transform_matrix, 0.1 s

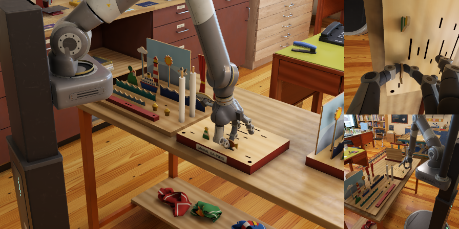R 529 -215 67, 21 7 -97, 93 28 22, 1, tips 0 -14 175, 30 94 176, 0 10 177, -30 94 176. Base. Camera -412 -1423 917, 45 77 -44, 86 -50 0
matrix: -0.288 0.934 0.210 0.529 0.958 0.278 0.073 -0.215 0.010 0.223 -0.975 0.067; gripper: 0.001; thumb: 0.000 -0.014 0.175; index: 0.030 0.094 0.176; middle: 0.000 0.010 0.177; ring: -0.030 0.094 0.176
base: 0.000 0.000 0.000

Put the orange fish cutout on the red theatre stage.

matrix: -0.288 0.934 0.210 0.529 0.958 0.278 0.074 -0.214 0.011 0.222 -0.975 0.066; gripper: 0.005; thumb: 0.000 -0.017 0.175; index: 0.030 0.095 0.175; middle: 0.000 0.012 0.177
